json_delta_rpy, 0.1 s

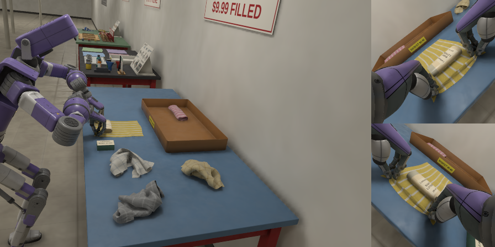R 418 -71 16, -3 5 -100, 98 22 -2, 0, tips 14 40 124, 22 50 126, 3 51 125, -13 47 122. L 421 90 17, -3 -5 -100, -97 24 1, 0, tips 16 -40 124, 22 -51 126, 5 -50 125, -13 -47 122. Base. Camera 329 -1541 694, 34 86 -37, 94 -32 12

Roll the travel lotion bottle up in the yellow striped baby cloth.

{"right": {"position": {"x": 0.5, "y": -0.2, "z": 4.7}, "rotation": {"roll": 0.3, "pitch": 0.9, "yaw": 0.0}}, "left": {"position": {"x": 1.2, "y": 0.1, "z": 4.9}, "rotation": {"roll": 0.0, "pitch": 0.8, "yaw": 0.0}}}
